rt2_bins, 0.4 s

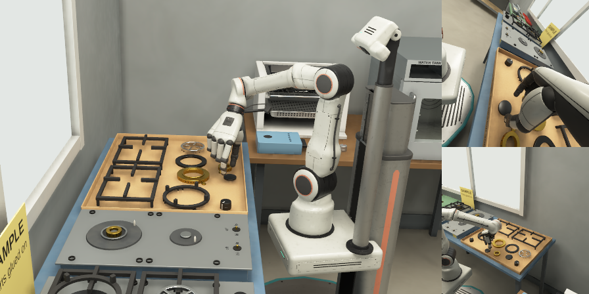R 324 -183 858, 3 0 -100, 57 82 2, 36, tips 21 26 176, 22 106 178, 9 62 105, -14 57 94, -30 55 84. Base. Camera 693 1607 1676, -17 -91 -38, -98 17 3

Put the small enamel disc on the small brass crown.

0 126 126 113 128 128 128 187 128 128 128 128 128 128 128 128 128 128 128 128 128 128 128 128 128 128
